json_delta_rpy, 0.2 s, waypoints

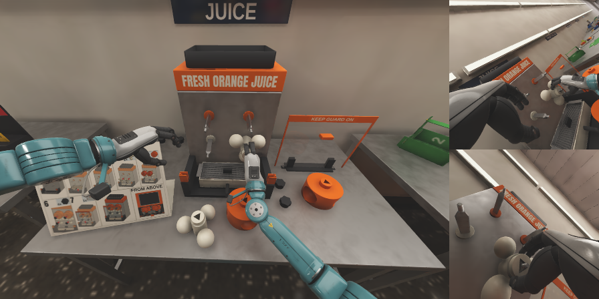R 622 -64 203, 96 2 -27, 27 0 96, 44, tips 14 17 124, 24 76 125, 6 76 125. L 487 180 312, 45 -35 -82, -65 50 -57, 48, tips 15 -15 125, 24 -79 125, 6 -79 125. Base. Head 3 39. Camera 164 4 594, 77 4 -63, 5 -100 0

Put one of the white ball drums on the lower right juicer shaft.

{"right": {"position": {"x": 1.3, "y": 0.1, "z": -1.1}, "rotation": {"roll": -0.1, "pitch": 0.3, "yaw": 0.0}, "grip": 0.66, "thumb": {"thumb_x": 0.8, "thumb_y": -9.0, "thumb_z": 0.1}, "index": {"index_x": 0.2, "index_y": 9.9, "index_z": 0.2}, "middle": {"middle_x": 0.0, "middle_y": 11.0, "middle_z": 0.1}}, "left": {"position": {"x": 0.3, "y": -0.7, "z": -0.1}, "grip": 0.65, "thumb": {"thumb_x": 0.0, "thumb_y": 7.6, "thumb_z": -0.1}, "index": {"index_x": 0.0, "index_y": -6.1, "index_z": -0.1}, "middle": {"middle_x": -0.1, "middle_y": -6.2, "middle_z": -0.1}}, "base": {"forward": -0.1, "left": -0.1, "turn_left": 0.0}, "head": {"pan": -0.1, "tilt": 0.0}}
